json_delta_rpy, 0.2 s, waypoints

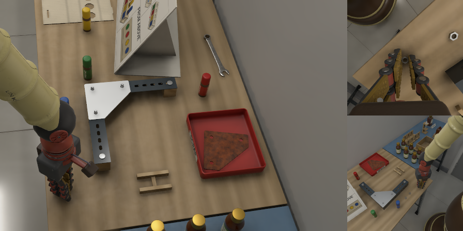R 380 228 19, 0 0 -100, 26 96 0, 12. Camera 634 -288 1079, -4 60 -80, 97 20 11

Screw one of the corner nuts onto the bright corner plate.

{"arm": {"position": {"x": -0.7, "y": -0.3, "z": 4.2}, "rotation": {"roll": 0.1, "pitch": 0.0, "yaw": 0.0}, "grip": 0.00}}
